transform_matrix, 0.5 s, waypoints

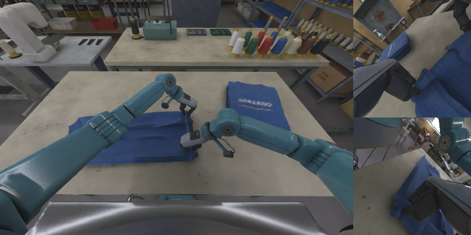R 335 -51 32, 0 1 -100, 0 100 1, 3, tips 15 26 124, 21 44 123, 4 45 124. L 533 -60 31, 0 -1 -100, 0 100 -1, 2, tips 14 -31 125, 21 -48 125, 2 -47 125. Base. Head 0 54. Camera 149 0 531, 58 0 -81, 0 -100 0
right matrix: -1.000 0.001 -0.002 0.335 0.001 1.000 0.014 -0.051 0.002 0.014 -1.000 0.032; gripper: 0.003; thumb: 0.015 0.026 0.124; index: 0.021 0.044 0.123; middle: 0.004 0.045 0.124
left matrix: -1.000 0.001 0.001 0.533 0.001 1.000 -0.010 -0.060 -0.001 -0.010 -1.000 0.031; gripper: 0.002; thumb: 0.014 -0.031 0.125; index: 0.021 -0.048 0.125; middle: 0.002 -0.047 0.125
base: 0.000 0.000 0.000
head: 0.000 0.948

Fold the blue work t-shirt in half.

right matrix: -1.000 0.015 -0.004 0.333 0.015 1.000 0.017 -0.057 0.004 0.017 -1.000 0.081; gripper: 0.000; thumb: 0.018 0.054 0.115; index: 0.018 0.028 0.114; middle: 0.005 0.038 0.120
left matrix: -1.000 0.009 0.000 0.531 0.009 1.000 -0.019 -0.082 0.000 -0.019 -1.000 0.080; gripper: 0.000; thumb: 0.018 -0.063 0.112; index: 0.019 -0.028 0.114; middle: 0.005 -0.037 0.120
base: 0.000 0.001 0.000
head: -0.002 0.948
